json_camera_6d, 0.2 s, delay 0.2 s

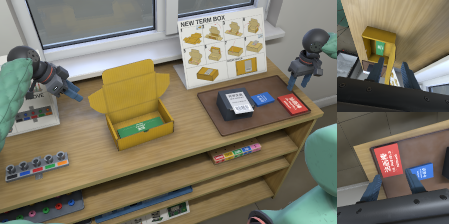R 523 -107 1207, -1 70 71, -95 23 -24, 56. L -315 -64 1026, 52 42 75, -43 -63 65, 40. Base. Camera 901, 1 -70 -72
{"right": {"position": [0.523, -0.107, 1.207], "rotation": [0.327, 0.677, -0.660, -0.945, 0.225, -0.237], "gripper": 0.056}, "left": {"position": [-0.315, -0.064, 1.026], "rotation": [-0.743, 0.652, 0.151, -0.425, -0.634, 0.645], "gripper": 0.040}, "base": [0.000, 0.000, 0.000]}

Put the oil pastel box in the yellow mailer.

{"right": {"position": [0.533, -0.063, 1.250], "rotation": [0.327, 0.680, -0.656, -0.945, 0.231, -0.231], "gripper": 0.084}, "left": {"position": [-0.315, -0.064, 1.025], "rotation": [-0.743, 0.652, 0.151, -0.425, -0.634, 0.646], "gripper": 0.040}, "base": [0.000, 0.000, 0.000]}
